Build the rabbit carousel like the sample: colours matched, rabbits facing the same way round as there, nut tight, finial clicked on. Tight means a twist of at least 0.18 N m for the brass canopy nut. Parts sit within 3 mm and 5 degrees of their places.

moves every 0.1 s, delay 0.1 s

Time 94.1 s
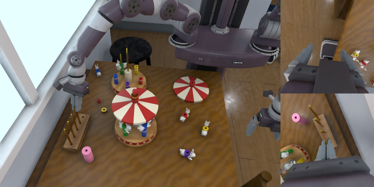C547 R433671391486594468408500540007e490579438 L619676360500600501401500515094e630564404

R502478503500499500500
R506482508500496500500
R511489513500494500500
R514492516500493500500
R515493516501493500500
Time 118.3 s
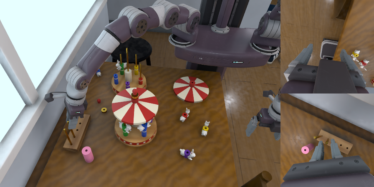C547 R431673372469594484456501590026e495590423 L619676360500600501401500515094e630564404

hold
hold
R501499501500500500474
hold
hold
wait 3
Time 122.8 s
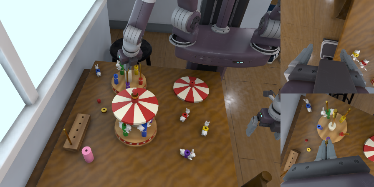C547 R485659441484594530590501544007e525548450 L619676360500600501401500515094e630564404

R501505501
R501504501
R500504500
R500504500
R501504501
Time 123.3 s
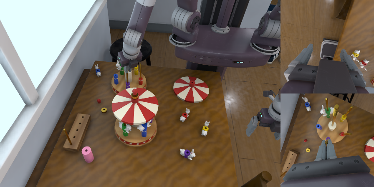C547 R485662441484594530590501544007e523549449 L619676360500600501401500515094e630564404

R501504501
R501505501
R501505501
R501504501
R501504501
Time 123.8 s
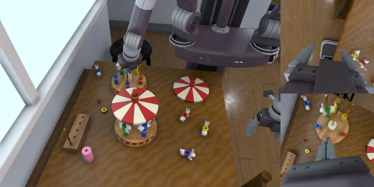C547 R485665441484594530590501544007e521551447 L619676360500600501401500515094e630564404

R501504501
R501504501
R501504500
R501504500
R501503501
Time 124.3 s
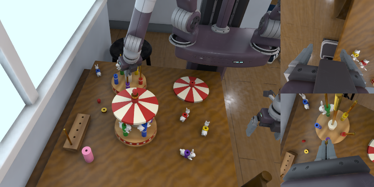C547 R485667441484594530590501544007e520553446 L619676360500600501401500515094e630564404

R501500501
hold
hold
R501500501500500499513
hold
hold
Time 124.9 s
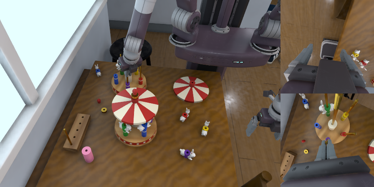C547 R485668441484594530590501544008e520553446 L619676360500600501401500515094e630564404

hold
R502491498
R504478494
R502469487500498501500
R498467480500496501500
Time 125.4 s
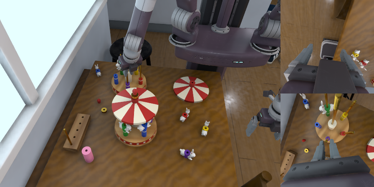C547 R486664440485594530590501544020e522551447 L619676360500600501401500515094e630564404

R488475470502488501500
R474487460503477502500
R465497453504468503506
R463502451504465504500
R463504452503464506500
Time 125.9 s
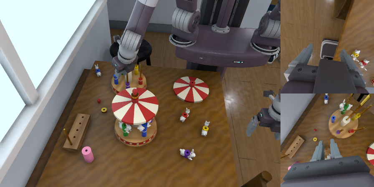C547 R477654422473592527572501569026e524550442 L619676360500600501401500515094e630564404

R463504452502463507500
R464503451501463507500
R464503450501463507500
R464503449500463507500
R464504449499463507500
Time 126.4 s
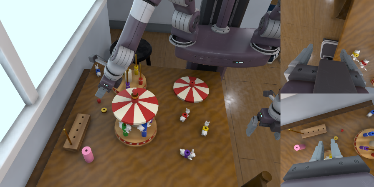C547 R457656396452587507515501599026e517559432 L619676360500600501401500515094e630564404

R465503449498465506500
R466503449497468506500
R470505457497476505500
R477508471498487503500
R485507484
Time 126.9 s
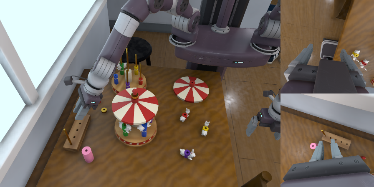C547 R439659370448582477459500591026e507571425 L619676360500600501401500515094e630564404

R494503494
hold
hold
hold
R492511497
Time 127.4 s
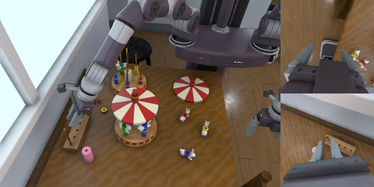C547 R435661366448582474456501590026e505575423 L619676361500600501401500515094e630564404

R485523493
R483528493
R486522494
R492512497
R498503499
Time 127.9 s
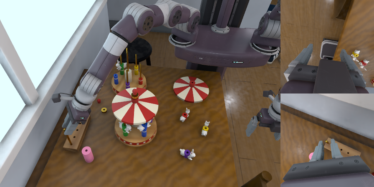C547 R429671363449582474456501590026e500587420 L619676360500600501401500515094e630564404

hold
hold
hold
R501499501500500501474
hold
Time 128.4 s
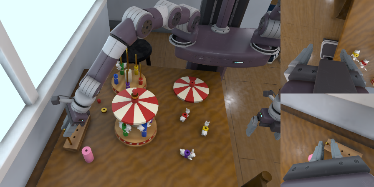C547 R428673362448582474456501590026e499589420 L619676360500600501401500515094e630564404

hold
hold
R501498501
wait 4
R501497501
hold
hold
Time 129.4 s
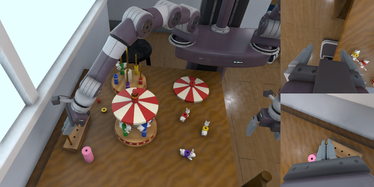C547 R428672362448581474456501590007e499589420 L619676360500600501401500515094e630564404

hold
R501482501
R501464501
R502448503
R504444508500502499500
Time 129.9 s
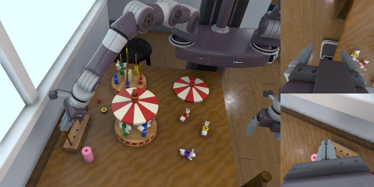C547 R428663363448581474456501590007e500584421 L619676360500600501401500515094e630564404

R509450520500508499500
R514464533500514500500
R520478548501521500500
R525488559501527500500
R527495565501531500500
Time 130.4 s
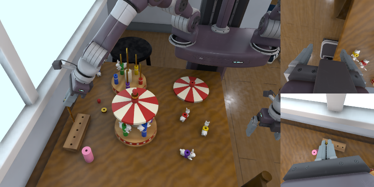C547 R434644379443581486478501598007e508565429 L619676360500600501401500515094e630564404

R528500567501532499500
R529502568501532499500
R530503568501532500500
R531503568501532500500
R531503568501532499500
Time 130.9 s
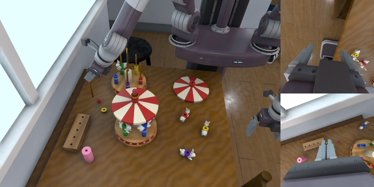C547 R449645413445581518533502594007e517553439 L619676360500600501401500515094e630564404

R531503567501533499500
R532503567501532500500
R531502563501527500500
R528502558501521500500e503490518
R520507541500513499500
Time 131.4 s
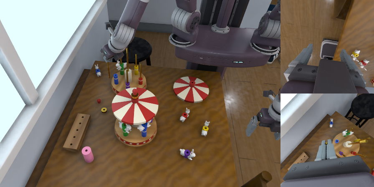C547 R464647446461582543576502565007e522548449 L619676360500600501401500515094e630564404

R512511523
R506509510
hold
hold
hold
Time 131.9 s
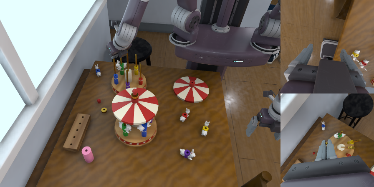C547 R468650454465582545580501559007e521547452 L619676360500600501401500515094e630564403

hold
hold
hold
R501500501
hold
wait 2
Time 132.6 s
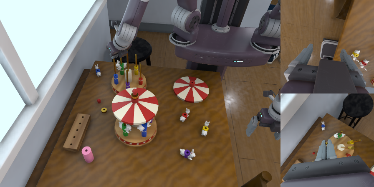C547 R468651455465582545580501559007e521547452 L619676360500600501401500515094e630564403

R501500500
R501502500501501501500
R500504501
R500504501
R501504501
R501504501
